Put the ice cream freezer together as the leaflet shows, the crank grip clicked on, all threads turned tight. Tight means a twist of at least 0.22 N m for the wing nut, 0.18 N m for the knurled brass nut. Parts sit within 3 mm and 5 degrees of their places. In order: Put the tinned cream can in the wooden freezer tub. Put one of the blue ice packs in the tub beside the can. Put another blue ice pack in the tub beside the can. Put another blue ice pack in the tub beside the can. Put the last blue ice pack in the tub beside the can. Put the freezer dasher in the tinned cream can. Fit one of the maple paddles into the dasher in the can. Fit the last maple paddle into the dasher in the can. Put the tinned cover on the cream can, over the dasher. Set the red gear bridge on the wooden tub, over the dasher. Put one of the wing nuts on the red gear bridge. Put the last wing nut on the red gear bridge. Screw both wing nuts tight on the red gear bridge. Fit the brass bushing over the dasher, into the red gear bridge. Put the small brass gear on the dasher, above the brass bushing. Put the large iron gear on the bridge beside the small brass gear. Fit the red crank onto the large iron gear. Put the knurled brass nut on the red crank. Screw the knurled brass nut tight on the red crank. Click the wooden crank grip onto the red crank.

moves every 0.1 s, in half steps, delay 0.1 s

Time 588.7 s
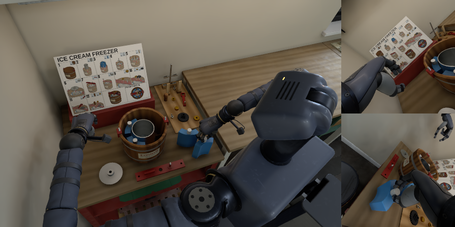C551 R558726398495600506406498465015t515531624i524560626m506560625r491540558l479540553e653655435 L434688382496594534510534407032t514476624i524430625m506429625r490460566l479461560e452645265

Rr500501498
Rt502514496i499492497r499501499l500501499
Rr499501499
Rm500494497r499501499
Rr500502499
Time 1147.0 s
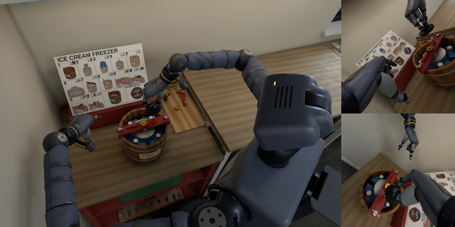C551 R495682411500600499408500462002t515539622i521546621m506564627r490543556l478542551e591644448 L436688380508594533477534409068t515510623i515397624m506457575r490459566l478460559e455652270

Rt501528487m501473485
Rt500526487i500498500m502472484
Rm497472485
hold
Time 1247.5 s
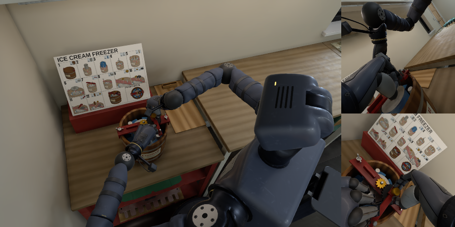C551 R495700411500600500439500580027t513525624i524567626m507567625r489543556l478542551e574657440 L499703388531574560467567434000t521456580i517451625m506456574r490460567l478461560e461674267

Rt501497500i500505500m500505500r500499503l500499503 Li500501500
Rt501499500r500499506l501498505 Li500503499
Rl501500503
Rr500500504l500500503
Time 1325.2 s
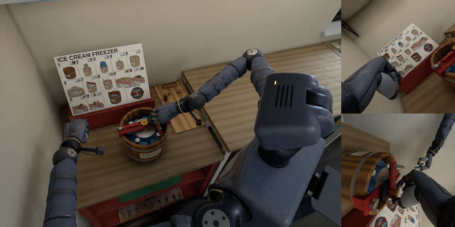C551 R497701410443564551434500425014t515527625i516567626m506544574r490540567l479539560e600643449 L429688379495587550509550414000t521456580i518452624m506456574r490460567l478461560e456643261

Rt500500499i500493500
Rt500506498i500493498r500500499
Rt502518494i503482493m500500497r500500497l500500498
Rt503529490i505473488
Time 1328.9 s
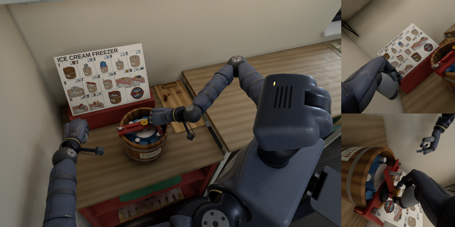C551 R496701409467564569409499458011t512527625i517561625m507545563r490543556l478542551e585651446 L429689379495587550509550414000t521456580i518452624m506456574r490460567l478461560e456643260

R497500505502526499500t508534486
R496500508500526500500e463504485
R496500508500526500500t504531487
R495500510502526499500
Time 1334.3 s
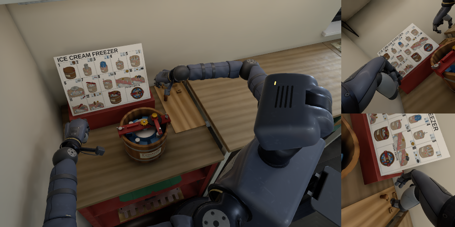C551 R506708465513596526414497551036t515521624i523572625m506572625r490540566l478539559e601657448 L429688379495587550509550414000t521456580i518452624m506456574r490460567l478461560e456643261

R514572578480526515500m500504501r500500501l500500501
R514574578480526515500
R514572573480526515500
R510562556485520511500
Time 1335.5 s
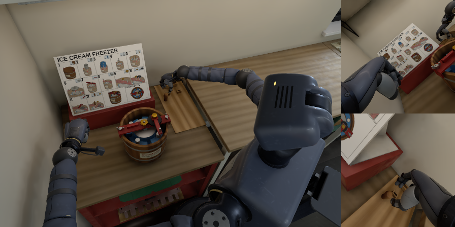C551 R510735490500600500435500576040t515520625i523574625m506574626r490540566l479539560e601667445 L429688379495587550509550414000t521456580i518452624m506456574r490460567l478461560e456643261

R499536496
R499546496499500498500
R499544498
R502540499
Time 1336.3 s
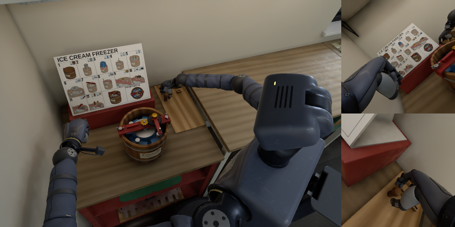C551 R510748489500600500435500576040t515520625i523574625m506574626r490540566l479539560e597674442 L429688379495587550509550414000t521456580i518452624m506456574r490460567l478461560e456643261

Rt500506500i500497501m500495500
Ri500496501m500494500
Rt500506500i500496500m500494500
R500502500t500505500i500493500m500494500
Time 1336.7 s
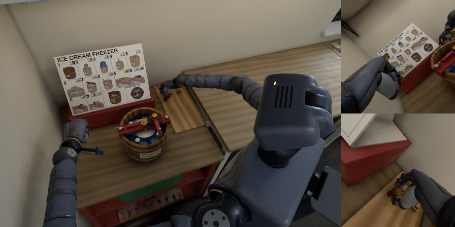C551 R510748489500600500435500576030t515525625i523570626m506569626r490540566l479539560e597674442 L429688379495587550509550414000t521456580i518452624m506456574r490460567l478461560e456643261

Rt500505500i500494500m500494500
Rt500505500i500494500m500494500
Rt500502499i500498499m500498499
Rt501512496i499495498m500495497r500500499l500500499
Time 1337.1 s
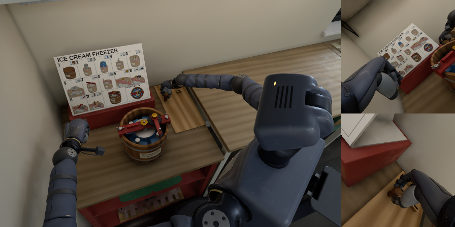C551 R510748489500600500435500576024t515526625i524565626m506565626r490540566l479539560e596674442 L429688379495587550509550414000t521456580i518452624m506456574r490460567l478461560e456643261

Rt502523492i499490496m500490495r500500497l500500497
Rt503528490i498487496m499487494l501500497
Rr500500497
Rr500500497l501501498
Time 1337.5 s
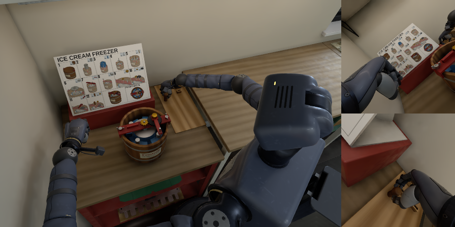C551 R510749489500600500435500576021t515529624i524565625m506564625r490540563l479539557e597674442 L429688379495587550509550414000t521456580i518452624m506456574r490460567l478461560e456643261

Rm500488495l501500498
Rt502525491i498486496r500500497l500500498
Rr500500497l500500498
hold
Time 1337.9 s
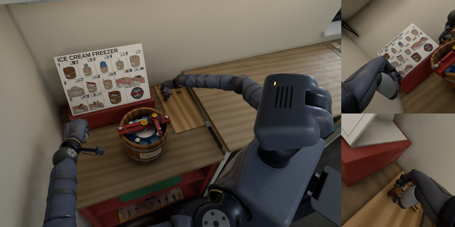C551 R510749489500600500435500576021t515529624i523565625m506564625r490540560l479540555e597674442 L429688379495587550509550414000t521456580i518452624m506456574r490460567l478461560e456643261

Rr500501497l500501498
hold
hold
Rr499501499l500501499
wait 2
Rr500502499
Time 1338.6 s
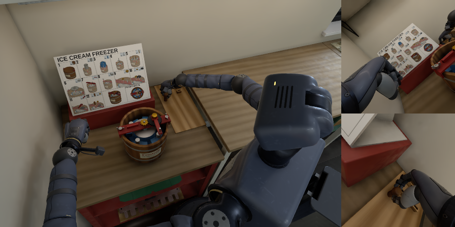C551 R510749489500600500435500576021t515529624i523565625m506564625r490542556l478542551e597674442 L429688379495587550509550414000t521456580i518452624m506456574r490460567l478461560e456643261

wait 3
R500482500e504486507
R501462497e514478510
R504446480500496500500e528472514
R507442458500490500500
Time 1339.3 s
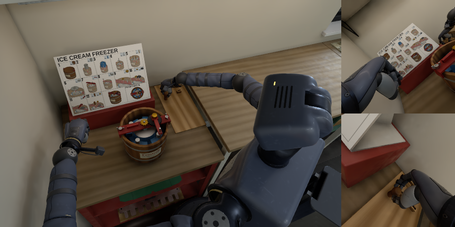C551 R510745489500600500435500576021t515529624i523565625m506564625r490543556l478542551e598671443 L429689379495587550509550414000t521456580i518452624m506456574r490460567l478461560e456643261

R507436441500486500500
R508432430498484501500
R510430425498484501500
R510430425500484500500
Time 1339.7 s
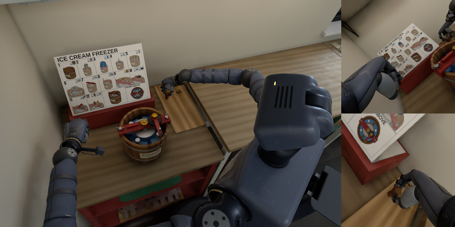C551 R512731477500600500428500569021t515529624i523565625m506564625r490543556l478542551e607666446 L429688379495587550509550414000t521456580i518452624m506456574r490460567l478461560e456643261

R510428425500482500500
R510428423497482499500
R510430423497482499500
R510430423500484500500e516470505
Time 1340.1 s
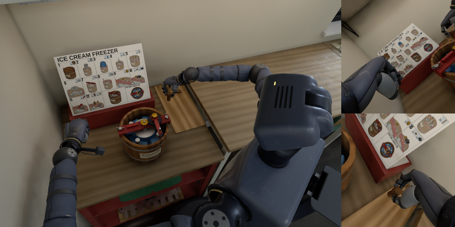C551 R514714459500600500419500559021t515529624i523565625m506564625r490543556l478542551e615659447 L429688379495587550509550414000t521456580i518452624m506456574r490460567l478461560e456643261

R510430425500484500500
R508430423497482499500
R507432422497482499500
R503434421500482500500t501525491i498486495m500489496
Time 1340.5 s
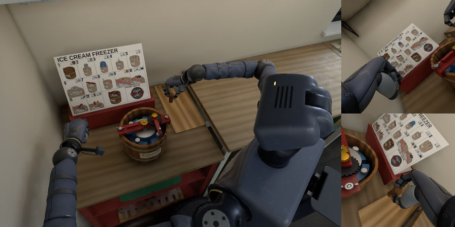C551 R516701445500600500413500549021t515529624i523565625m506564625r490543556l478542551e617655448 L429688379495587550509550414000t521456580i518452624m506456574r490460567l478461560e456643261

R497440417500482500500
R490446413497482499500
R480456410497482499500e446484503
R473464408500484500500e433482502
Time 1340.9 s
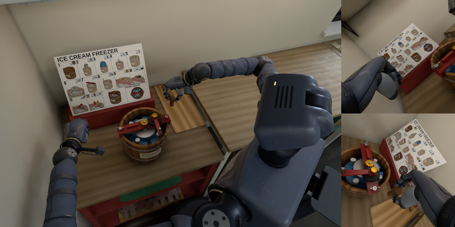C551 R516688427500600500407500537021t514529624i523565625m506564625r490543556l478542551e612651449 L429688379495587550509550414000t521456580i518452624m506456574r490460567l478461560e456643261

R467472408500484500500
R464476407499482498500
R462476407497482499500
R464480411498484501500
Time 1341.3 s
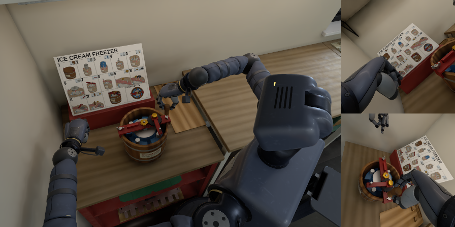C551 R509682407500600500403500525021t514529624i523565625m506565625r490543556l478542551e596649448 L429688379495587550509550414000t521456580i518452624m506456574r490460567l478461560e456643261

R473494433500488500500
R483506457500492500500
R494508481
hold
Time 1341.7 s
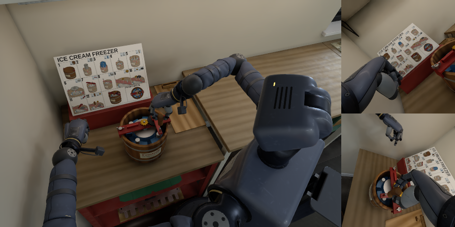C551 R502680391501600500401501516021t514529624i523565625m506565625r490543556l478542551e582648445 L429688379495587550509550414000t521456580i518452624m506456574r490460567l478461560e456643261

hold
hold
R504512499501500502500
R506526498
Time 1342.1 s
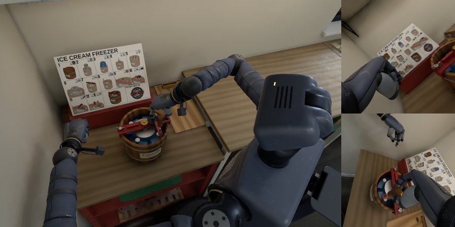C551 R503680391501600499401501516021t514529624i523565625m506565625r490543556l478542551e582649445 L429688379495587550509550414000t521456580i518452624m506456574r490460567l478461560e456643261

R504526499
R502520499t504525491m500488495
R500516500
R500514500
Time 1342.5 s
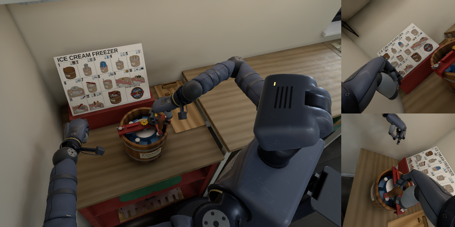C551 R503685391500600500401500516021t514529624i523565625m506564625r490543556l478542551e583652445 L429688379495587550509550414000t521456580i518452624m506456574r490460567l478461560e456643261

R500508500
hold
R500500500
hold
R500502500t503530488i498484494m500486494
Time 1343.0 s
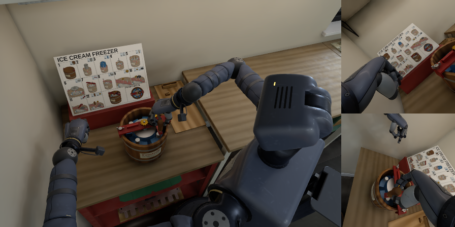C551 R503687391500600500401500516021t515529624i523565625m506564625r490543556l478542551e583653445 L429688379495587550509550414000t521456580i518452624m506456574r490460567l478461560e456643260

R500512500t504533486i498482493m499485493
R502522499t504534485m499484493
R502522499i497482493
R500518500
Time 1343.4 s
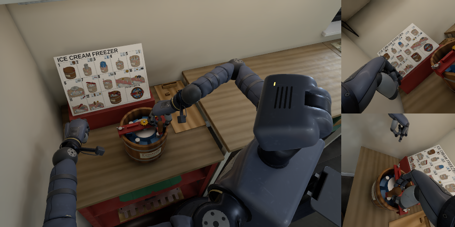C551 R503690391500600500401500516020t515529624i524564625m506564625r490543556l478542551e584654445 L429688379495587550509550414000t521456580i518452624m506456574r490460567l478461560e456643260

R500518500e502500499
R500520500e502500499
R500524500e504508501
R500528500e504516499
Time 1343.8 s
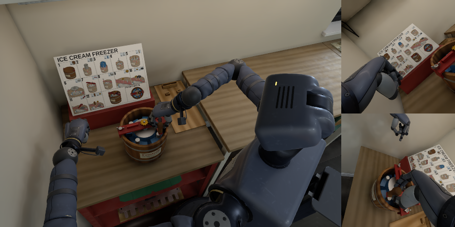C551 R503692391499600500401498516020t515529624i524564625m505564625r490543556l478542551e584654445 L429688379495587550509550414000t521456580i518452624m506456574r490460567l478461560e456643261

R500530500
hold
hold
R501518502
R501506502
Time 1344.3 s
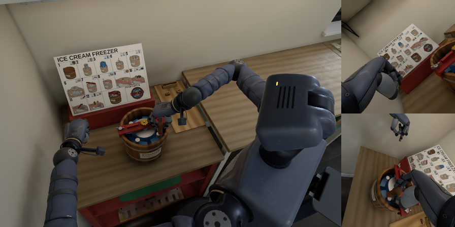C551 R503692391498600500401498516020t515529624i524564625m505564624r490543556l478542551e584655445 L429688379495587550509550414000t521456580i518452624m506456574r490460567l478461560e456643261

R500496500
R502488499
R502486499
hold
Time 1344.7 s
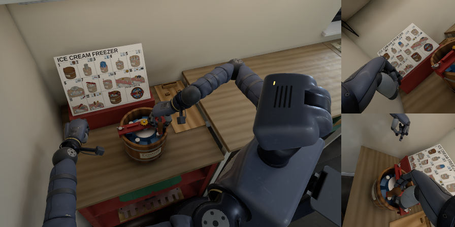C551 R503691391500600500401500516019t515530624i524564625m505564625r490543556l478542551e584654445 L428689379495587549509550414000t521456580i518452624m506456574r490460567l478461560e456643261

Ri498483494m500484492
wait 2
R502496499
R504498499t503525491i497487496m500487495
Rt501509498i499496499m500495498
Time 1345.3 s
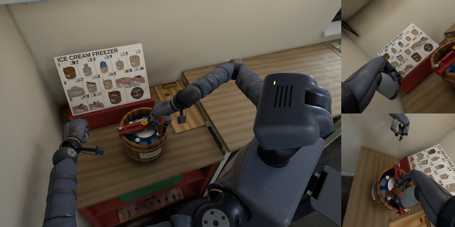C551 R503691391500600500401500516018t515530624i525564625m506564625r490543556l478542551e584654445 L429688379495587550509550414000t521456580i518452624m506456574r490460567l478461560e456643261

Rt500499500i500501500m500501500
R502500499t500498500i500502500m500502500
Rt500497500i500503500m500503500
Rt500496500i500504500m500504500
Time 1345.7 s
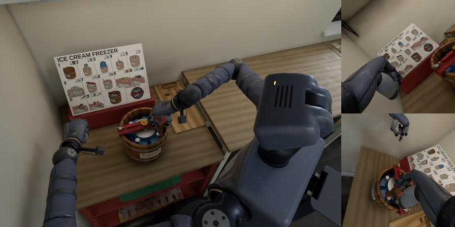C551 R503691391499600500401500516022t515528624i525566625m506566625r490543556l478542551e584654445 L429688379495587550509550414000t521456580i518452624m506456574r490460567l478461560e456643261

Rt500491500i500508500m500509500r500498503l500499502
Ri499506500m500507500r500497504l501498505
Rr500499505l500499504
Rr500499503
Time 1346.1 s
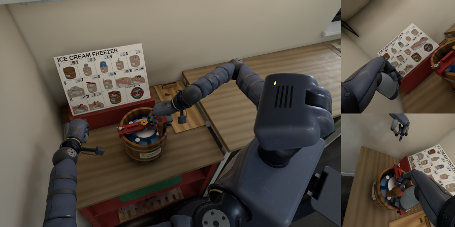C551 R504691391500600500401500516039t514520624i524574625m506574625r490541559l478540555e584654445 L429688379495587550509550414000t521456580i518452624m506456574r490460567l478461560e456643261

Rr500500502l500500502
Rt501500501r500500502
Rr500500502
Rm501500500r500500502l500500502
R500494500r500500502
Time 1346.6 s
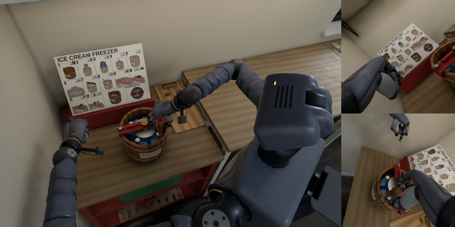C551 R504691391500600500401500516040t515519625i524574625m506574625r490541563l478540557e584654445 L429688379495587550509550414000t521456580i518452624m506456574r490460567l478461560e456643261

R500474500r500500502
R500452500r500500502l501500501
R502442499
R502446499l501499501
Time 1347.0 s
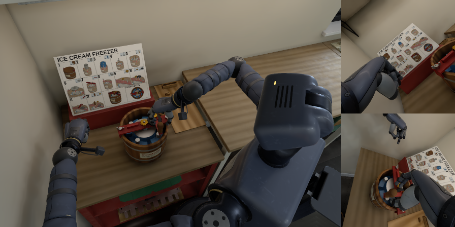C551 R504682391500600500401500516040t515519625i524574625m507574625r490541566l479540559e583650445 L429688379495587550509550414000t521456580i518452624m506456574r490460567l478461560e456643261

R500468500
R500490500
hold
R500500500
hold
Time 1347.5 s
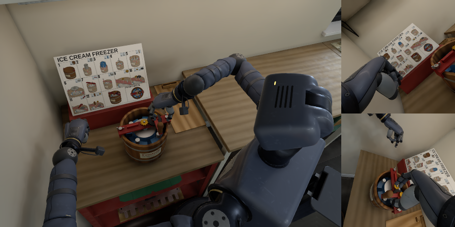C551 R504678391500600500401500516040t515519625i524574625m507574625r490540566l479539560e583648445 L429688379495587550509550414000t521456580i518452624m506456574r490460567l478461560e456643261

Rt500497500i499505501m499496498
Rt500487501i497515502m498483487
Rt500476500i495525500m499471467
Rt500473498i494525497m500476458
Rt500481497i494516496m501488465
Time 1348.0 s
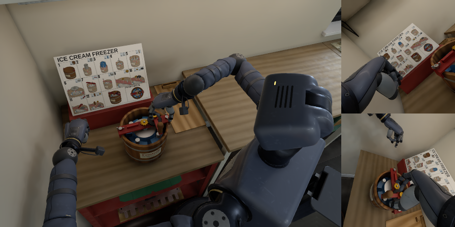C551 R504678391500600500401500516050t515507626i521589627m505556611r490540566l479539560e583648445 L429688379495587550509550414000t521456580i518452624m506456574r490460567l478461560e456643261

Rt500490498m501498485
Rm501499494
Rm500500497
hold
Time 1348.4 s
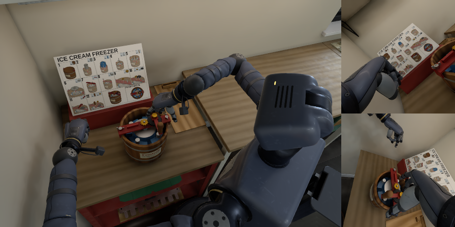C551 R504678391500600500401500516072t515488623i515605623m506544578r490540566l479539560e583648445 L429688379495587550509550414000t521456580i518452624m506456574r490460567l478461560e456643261

Rm500500498
hold
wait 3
R485518494503510501500t500502501i500499501
R469540489505522503500
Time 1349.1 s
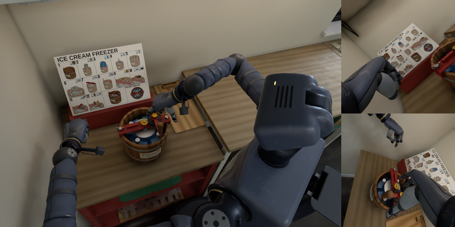C551 R503678391499600500401499517072t515488623i515605623m506544574r490540566l479539560e581648445 L429688379495587550509550414000t521456580i518452624m506456574r490460567l478461560e456643261

R457556485507530502500e440520474
R450562483509534501500e432518468
R448564484509534501500e426528455
R450566483509534501500e428534450
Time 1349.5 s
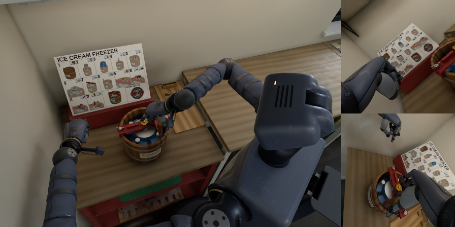C551 R495689389499600505407498535069t515490624i515604624m506544574r490540566l479539560e571651440 L429688379495587550509550414000t521456580i518452624m506456574r490460567l478461560e456643261

R450566483509536501500e432532447
R453564484509534501500
R465556489507524502500
R478546492504514501500
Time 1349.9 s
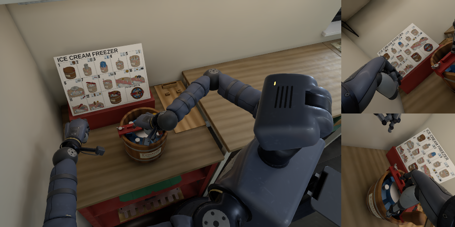C551 R484703386501599511419494558069t515490624i515604624m506544574r490540566l479539560e556659429 L429689379495587550509550414000t521456580i518452624m506456574r490460567l478461560e456643261

R493528498503508501500
hold
R501500502500500500500
R500498500
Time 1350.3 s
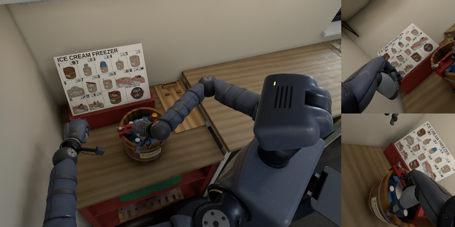C551 R482710385501599513423493564069t515490624i515604624m506544574r490540566l479539560e553663424 L429688379495587550509550414000t521456580i518452624m506456574r490460567l478461560e456643261

R499500498
R501512489
R501524483499498498500
R501532485
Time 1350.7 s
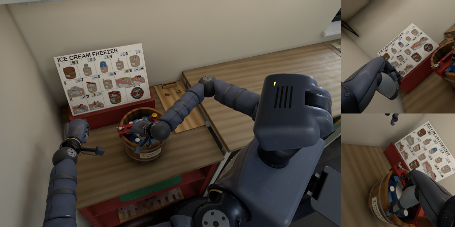C551 R482711384502599513423493564069t515490624i515604624m506544574r490540566l479539560e552663424 L429688379495587550509550414000t521456580i518452624m506456574r490460567l478461560e456643261

R500536494
R503538503e506514500
R503536509e507510502
R501530510
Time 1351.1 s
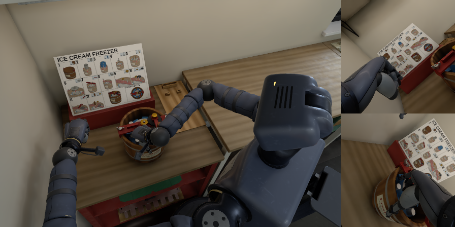C551 R482719383502599513423494563069t515490624i515604624m506544574r490540566l479539560e553667423 L429688379495587550509550414000t521456580i518452624m506456574r490460567l478461560e456643261

R499526509
R498518507
R499514504
R499510503
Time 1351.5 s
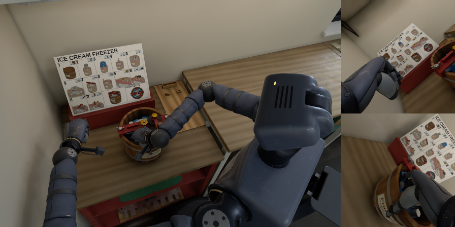C551 R482724384502599513423494563069t515490624i515604624m506544574r490540566l479539560e554669423 L429688379495587550509550414000t521456580i518452624m506456574r490460567l478461560e456643261

R498508501
R498506501
R499506503
hold
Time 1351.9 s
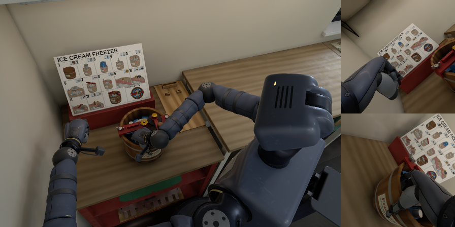C551 R481726384502599513423494563070t515489623i515604624m506544574r490540566l479539560e554670422 L429688379495587550509550414000t521456580i518452624m506456574r490460567l478461560e456643261

hold
R498502501
hold
R497502499i500499500
R497502499 L500500500
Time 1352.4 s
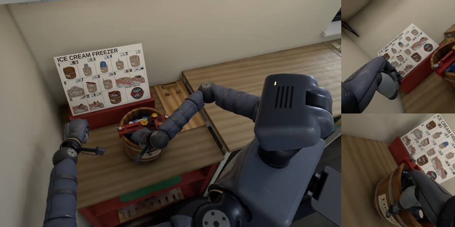C551 R481726384502599513423493563070t515489623i515604624m506544574r490540566l479539560e554670422 L429688379495587550509550414000t521456580i518452624m506456574r490460567l478461560e456643261

R496502499t499500500
R497500497
Rt499500500
hold
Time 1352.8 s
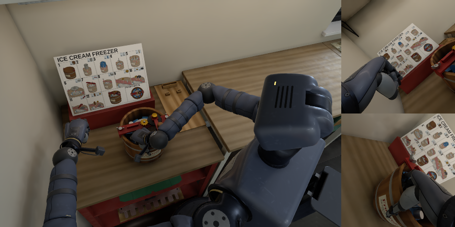C551 R480726384502599513423493563069t515489623i514604624m506544574r490540566l479539560e553670422 L429688379495587550509550414000t521456580i518452624m506456574r490460567l478461560e456643260

Rt501500500
Ri501500500
hold
R498502501
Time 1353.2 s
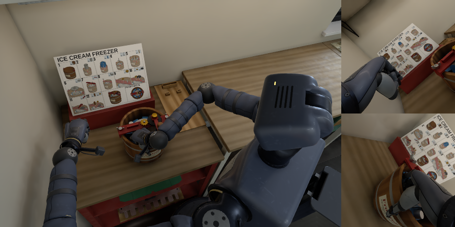C551 R480726384502599513423493563069t515490624i515603624m506544574r490540566l479539560e553670422 L429688379495587550509550414000t521456580i518452624m506456574r490460567l478461560e456643260

R498504501i501500500
R500506500i501499500
Ri501497501
Ri502496501
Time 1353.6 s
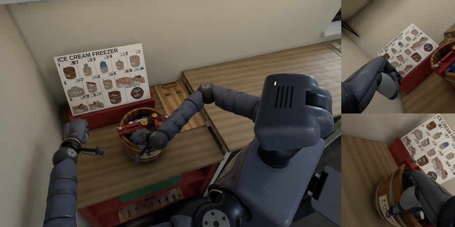C551 R480726384502599513423493563069t515489623i515604624m506544574r490540566l479539560e553670421 L429688379495587550509550414000t521456580i518452624m506456574r490460567l478461560e456643260

Ri502494502
R500506500i502492502
R499506498i501491503
R499506496i501490503
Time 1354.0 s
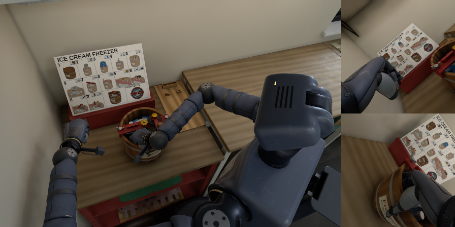C551 R480726384501599513423492563069t515489623i515603624m506544574r490540566l479539560e553670421 L429688379495587550509550414000t521456580i518452624m506456574r490460567l478461560e456643260

R497506497i501489503
Ri501489502
R499508498i502490502
hold
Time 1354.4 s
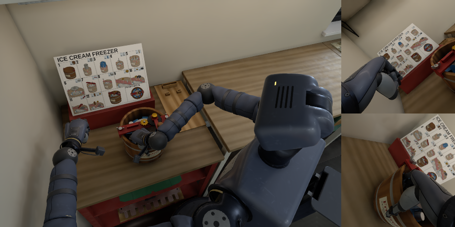C551 R479726384501599514423492563067t515489623i515599625m506544574r490540566l479539560e553670421 L429688379495587550509550414000t521456580i518452624m506456574r490460567l478461560e456643260

R501508497497500497500i502491502
hold
hold
hold
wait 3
